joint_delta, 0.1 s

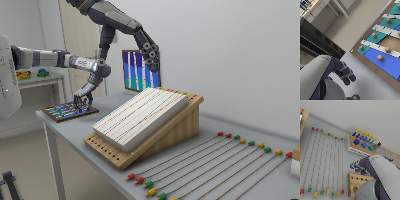R joints -2 115 18 111 102 -62 30, 490 -388 331, 0 0 -100, 100 0 0, 96, tips 15 -12 123, 21 106 124, 4 106 125, -13 107 122, -28 104 102. L joints 77 62 -90 113 112 -101 -121, 349 279 55, -1 -1 -100, 99 12 -1, 26, tips 15 -27 124, 24 -67 125, 6 -67 126, -10 -40 66, -21 -39 60. Torso joints 616. Base. Camera 423 -898 397, 21 94 -27, 97 -24 -5

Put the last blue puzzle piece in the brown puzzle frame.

R501498499501499500500500 L519346492408476448438499t500501500i500499500m500499500r500500500l500500500 B500500500
